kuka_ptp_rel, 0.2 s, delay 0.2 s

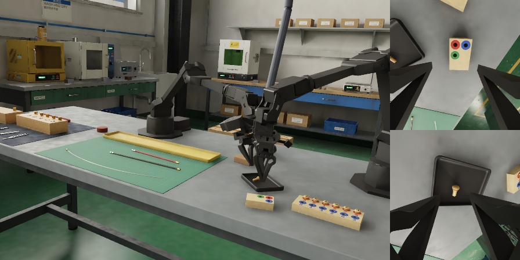R joints 70 48 48 -6 62 95, 296 120 880, 21 31 -93, 36 86 37, 43. L joints 34 24 83 1 72 -36, 446 205 907, 1 -3 -100, 94 35 0, 66. Camera 1227 511 1201, -81 -54 -23, -57 82 6

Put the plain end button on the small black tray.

R: PTP_REL {A1 0.00, A2 -1.82, A3 2.24, A4 -0.05, A5 -0.39, A6 0.00}
R: GRIP(66.0)
